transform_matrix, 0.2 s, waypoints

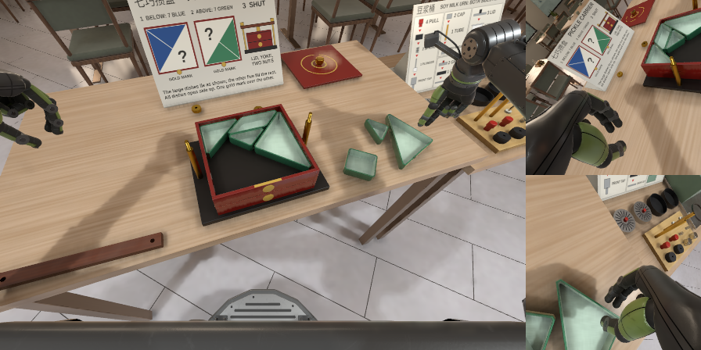R 581 -447 62, -23 27 -94, 59 -73 -35, 19, tips 15 30 125, 23 64 126, 6 63 125, -10 40 66, -22 39 60. L 370 367 224, 0 0 -100, -93 37 0, 19, tips 15 -30 124, 24 -64 125, 7 -64 126, -10 -40 66, -22 -39 60. Base. Head 0 55. Camera 94 0 498, 57 0 -82, 0 -100 0
right matrix: 0.775 0.590 -0.225 0.581 0.631 -0.729 0.265 -0.447 -0.008 -0.348 -0.937 0.062; gripper: 0.019; thumb: 0.015 0.030 0.125; index: 0.023 0.064 0.126; middle: 0.006 0.063 0.125; ring: -0.010 0.040 0.066; little: -0.022 0.039 0.060
left matrix: -0.373 -0.928 -0.002 0.370 -0.928 0.373 -0.004 0.367 0.004 0.000 -1.000 0.224; gripper: 0.019; thumb: 0.015 -0.030 0.124; index: 0.024 -0.064 0.125; middle: 0.007 -0.064 0.126; ring: -0.010 -0.040 0.066; little: -0.022 -0.039 0.060
base: 0.000 0.000 0.000
head: 0.000 0.961

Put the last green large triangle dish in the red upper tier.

right matrix: 0.777 0.587 -0.227 0.581 0.629 -0.730 0.267 -0.447 -0.009 -0.350 -0.937 0.059; index: 0.024 0.064 0.126; ring: -0.010 0.040 0.065; little: -0.021 0.039 0.060
left matrix: -0.372 -0.928 0.000 0.371 -0.928 0.372 -0.004 0.367 0.004 -0.001 -1.000 0.224; little: -0.021 -0.039 0.059
